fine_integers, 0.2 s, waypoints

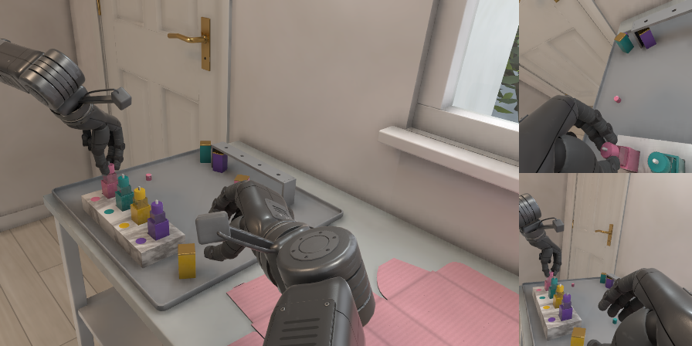R 431 -185 159, -9 71 -70, 66 57 50, 36, tips 15 21 124, 21 72 125, 4 72 125, -12 73 122, -28 75 109. L 458 194 99, 1 0 -100, -79 -61 0, 12, tips 15 -34 124, 24 -60 125, 6 -60 125, -10 -40 64, -21 -39 58. Base. Camera 149 -551 472, 62 65 -44, 74 -68 5
43063,-18474,15859,-8764,-24641,-9851,3648,1501,2085,12446,2095,7235,12545,409,7231,12535,-1242,7301,12175,-2763,7481,10939,45763,19442,9852,-28191,13804,-79,1156,1497,-3357,12388,2380,-5991,12519,625,-6035,12493,-984,-4008,6421,-2142,-3900,5805,0,0,0

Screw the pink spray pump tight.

43063,-18474,15844,-8768,-24637,-9852,3662,1513,2053,12451,2092,7194,12566,408,7225,12539,-1245,7294,12177,-2750,7511,10937,45788,19428,9762,-26138,17523,10,0,1586,-4575,12034,2201,-5274,12265,607,-5319,12175,-984,-4008,6121,-2042,-4000,5505,-4,-4,-3
